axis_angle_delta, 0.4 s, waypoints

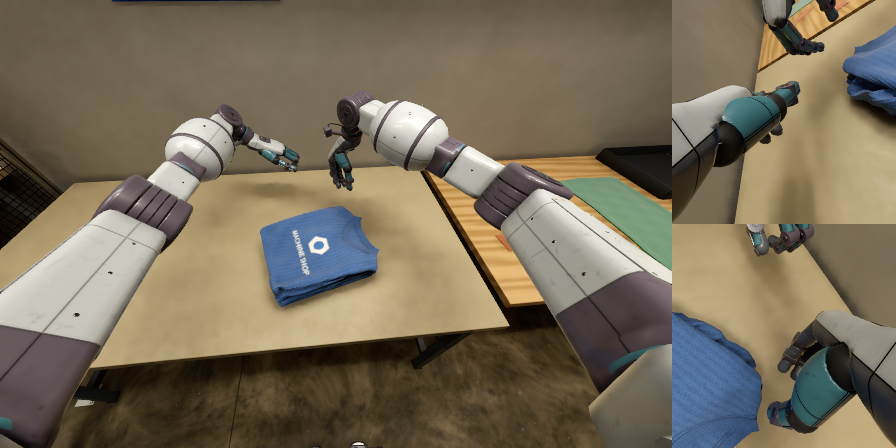R 813 -92 174, -42 -17 -89, 81 38 -45, 43, tips 21 26 153, 30 90 155, 6 90 155. L 944 151 142, 2 -9 -100, -19 98 -9, 0, tips 83 -118 98, 33 -100 130, 7 -105 138. Base. Head -5 48. Camera 177 -7 672, 67 -6 -74, -9 -100 0

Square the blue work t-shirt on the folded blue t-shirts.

right position: 1.7 3.6 -4.0; rotation: -0.40 0.77 -0.49 11.7; gripper: 4.4; thumb: 0.0 0.0 0.0; index: 0.0 0.0 0.0; middle: 0.0 0.0 0.0
left position: 0.0 0.0 0.1; thumb: 0.0 0.0 0.0; index: 0.0 0.0 0.0; middle: 0.0 0.0 0.0
base: 0.0 0.0 0.0
